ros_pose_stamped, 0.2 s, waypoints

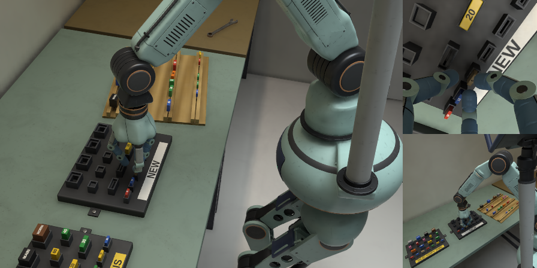R 401 259 71, 0 0 -100, -100 0 0, 17, tips 0 -23 147, 12 7 146, -12 6 146. Base. Camera 150 1034 864, 10 -75 -65, -98 -19 7
pose: {position: {x: 0.4009, y: 0.2587, z: 0.0708}, orientation: {x: -0.707, y: 0.708, z: 0.001, w: 0.001}}
gripper: {position: 0.0174}
thumb: {thumb_x: 0.0000, thumb_y: -0.0227, thumb_z: 0.1467}
index: {index_x: 0.0120, index_y: 0.0070, index_z: 0.1462}
middle: {middle_x: -0.0119, middle_y: 0.0062, middle_z: 0.1463}
base: {forward: 0.0000, left: 0.0000, turn_left: 0.000}

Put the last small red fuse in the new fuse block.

pose: {position: {x: 0.4006, y: 0.2515, z: 0.0838}, orientation: {x: -0.707, y: 0.708, z: 0.001, w: 0.001}}
gripper: {position: 0.0178}
thumb: {thumb_x: 0.0000, thumb_y: -0.0233, thumb_z: 0.1465}
index: {index_x: 0.0120, index_y: 0.0072, index_z: 0.1462}
middle: {middle_x: -0.0120, middle_y: 0.0063, middle_z: 0.1463}
base: {forward: -0.0001, left: -0.0001, turn_left: 0.000}
